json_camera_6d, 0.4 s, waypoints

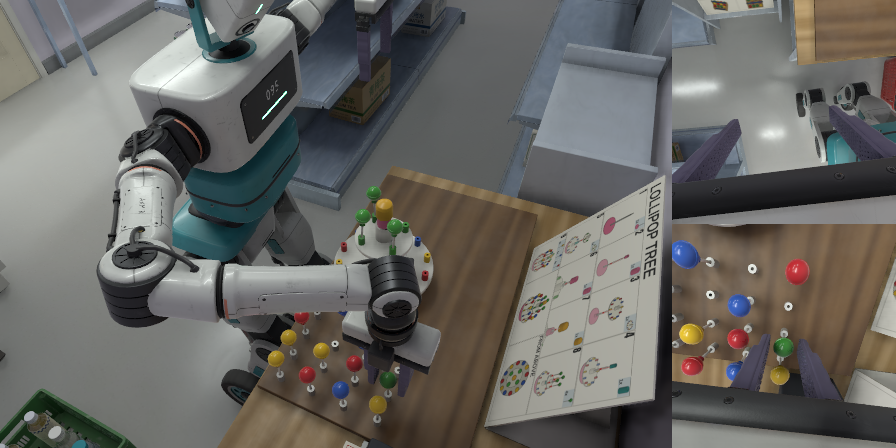R 84 252 772, 6 68 73, 89 29 -34, 40. L 93 -385 1128, 6 68 73, -40 69 -61, 128. Base. Camera 823, -6 -68 -73
{"right": {"position": [0.084, 0.252, 0.772], "rotation": [0.443, -0.672, 0.594, 0.895, 0.287, -0.342], "gripper": 0.040}, "left": {"position": [0.093, -0.385, 1.128], "rotation": [0.917, 0.252, -0.311, -0.396, 0.686, -0.611], "gripper": 0.128}, "base": [0.000, 0.000, 0.000]}

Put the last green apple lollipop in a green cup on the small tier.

{"right": {"position": [0.084, 0.252, 0.772], "rotation": [0.442, -0.672, 0.594, 0.895, 0.286, -0.342], "gripper": 0.021}, "left": {"position": [0.093, -0.384, 1.128], "rotation": [0.917, 0.252, -0.310, -0.395, 0.686, -0.611], "gripper": 0.128}, "base": [-0.001, 0.000, 0.000]}
